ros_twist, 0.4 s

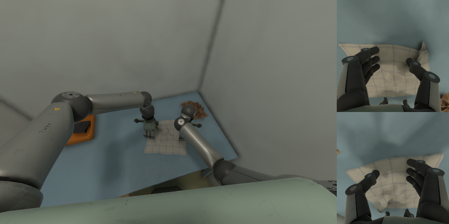R 504 -147 842, -2 2 -100, -99 17 2, 62, tips 0 -41 145, 23 39 146, 0 39 147, -23 40 147. L 538 65 843, -1 0 -100, 96 -28 -1, 61, tips 0 40 145, 23 -39 147, 0 -39 147, -23 -39 147. Base. Head -6 53. Camera 130 -7 1589, 60 -6 -80, -10 -100 0

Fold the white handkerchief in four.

right_twist: {linear: {x: 0.002, y: 0.000, z: -0.017}, angular: {x: 0.02, y: 0.00, z: 0.04}}
right_gripper: {position: 0.063}
right_thumb: {thumb_x: 0.000, thumb_y: 0.000, thumb_z: 0.000}
right_index: {index_x: 0.000, index_y: 0.000, index_z: 0.000}
right_middle: {middle_x: 0.000, middle_y: 0.000, middle_z: 0.000}
right_ring: {ring_x: 0.000, ring_y: 0.000, ring_z: 0.000}
left_twist: {linear: {x: -0.003, y: 0.000, z: -0.016}, angular: {x: 0.00, y: 0.03, z: 0.00}}
left_gripper: {position: 0.062}
left_thumb: {thumb_x: 0.000, thumb_y: 0.000, thumb_z: 0.000}
left_index: {index_x: 0.000, index_y: 0.000, index_z: 0.000}
left_middle: {middle_x: 0.000, middle_y: 0.000, middle_z: 0.000}
left_ring: {ring_x: 0.000, ring_y: 0.000, ring_z: 0.000}
cmd_vel: {linear: {x: 0.000, y: 0.000}, angular: {z: 0.000}}
head: {pan: 0.00, tilt: 0.00}
